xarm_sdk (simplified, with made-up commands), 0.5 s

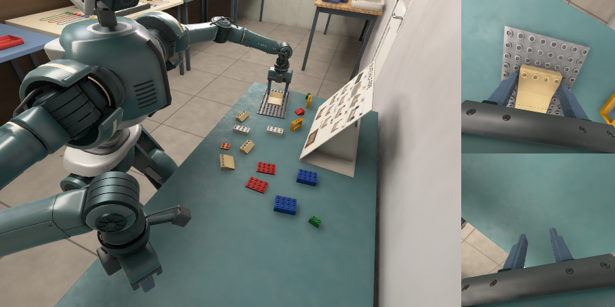R 270 -421 151, 0 0 -100, 77 -64 0, 39. L 458 594 25, 0 1 -100, 100 -5 0, 69. Base. Camera 445 -595 632, -12 74 -66, 98 21 5
right.set_servo_cartesian([269.6, -421.1, 151.4, 179.9, -0.1, 49.9])
right.set_gripper_position(300)
left.set_servo_cartesian([458.0, 593.5, 24.9, 179.8, -0.4, 87.4])
left.set_gripper_position(537)
base.move(0.0, 0.0, 0.0)

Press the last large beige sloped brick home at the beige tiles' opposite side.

right.set_servo_cartesian([269.3, -421.0, 151.1, 179.9, -0.1, 49.9])
left.set_servo_cartesian([457.1, 592.2, 53.1, 179.9, -0.4, 86.9])
left.set_gripper_position(630)
base.move(-0.1, 0.0, 0.0)
